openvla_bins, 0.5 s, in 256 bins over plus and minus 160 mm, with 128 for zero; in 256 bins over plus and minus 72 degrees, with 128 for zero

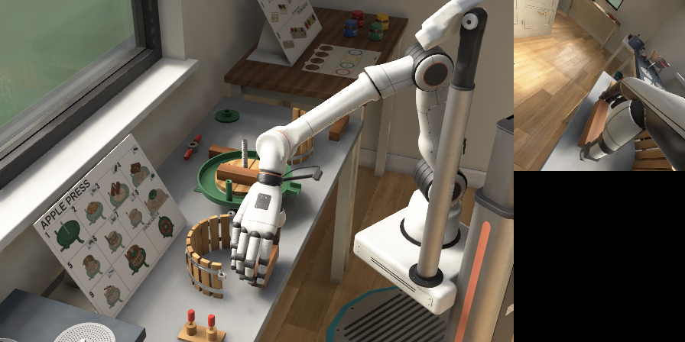R 24 225 1635, -2 86 52, -31 49 -82, 127, tips 22 -5 177, 30 144 178, 6 142 178, -18 139 172, -39 137 151. Base. Camera 1148, 0 -83 -56

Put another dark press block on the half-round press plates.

128 123 125 128 128 128 210 128 128 128 128 128 128 128 128 128 128 128 128 128 128 128 128 128 128
